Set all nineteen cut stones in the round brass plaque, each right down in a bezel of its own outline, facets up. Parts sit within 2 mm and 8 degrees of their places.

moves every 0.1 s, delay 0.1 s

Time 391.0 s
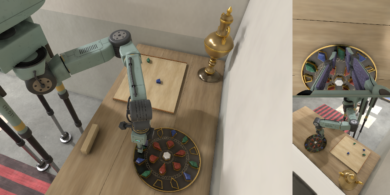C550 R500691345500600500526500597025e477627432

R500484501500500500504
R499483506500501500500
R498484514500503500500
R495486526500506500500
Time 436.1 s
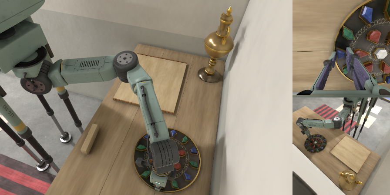C550 R517692308500600500533500594027e486626393

R500492500
R500487500
R499485501500500500540e498488500
R495487504500500500540e498488504
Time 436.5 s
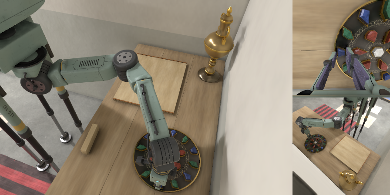C550 R517688308500600500533500594027e486624393

R490490507500500500540
R481489513500500501540
R473486520501500501540
R464481526500500500540e493484533
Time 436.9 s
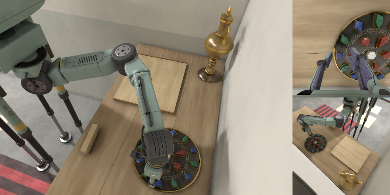C550 R511683313500600500533500594056e485620398

R458478530500500500540e490481536
R454475532500500501540e487480537
R453475533501500501540e485481536
R453475533501500501533e484483535
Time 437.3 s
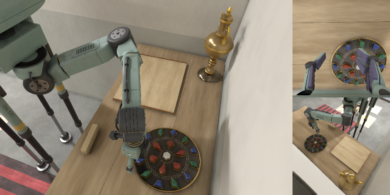C550 R493673325501600499533500594092e481613413

R453475533e484487534
R458478529e490503528
R464482525e492506524
R474487519e493502516
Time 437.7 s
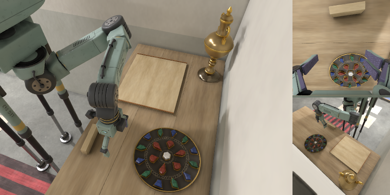C550 R474663338501600499533500594120e474608427

R481490514
R489494508
R494497503
R498499501
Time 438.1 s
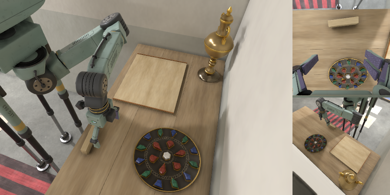C550 R467660343501600500533500594120e472608433

hold
hold
R500500500
hold
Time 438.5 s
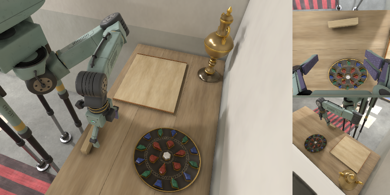C550 R467659344500600500533500594120e471608433

hold
hold
hold
hold
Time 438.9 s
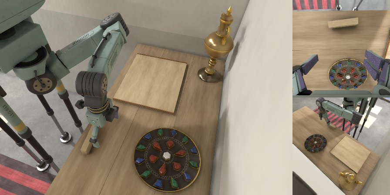C550 R467659344500600500533500594120e472608433

done
